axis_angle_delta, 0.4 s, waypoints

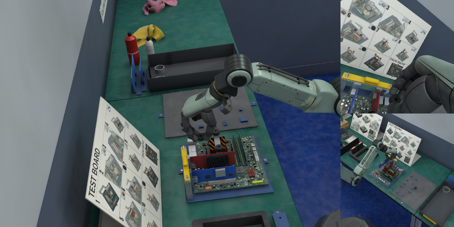R 660 113 152, -2 0 -100, 98 -18 -2, 14, tips 19 37 148, 31 69 150, 8 71 150, -13 51 68. Base. Camera 490 1070 991, 20 -77 -61, -98 -16 -12

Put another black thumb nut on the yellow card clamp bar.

position: 2.4 9.5 0.4; rotation: 0.03 0.00 1.00 17.7; gripper: 0.1; thumb: 0.1 1.4 -0.4; index: -0.1 -0.7 -0.2; middle: 0.0 -0.7 -0.3; ring: 0.0 0.0 0.1
base: 0.0 0.0 0.0
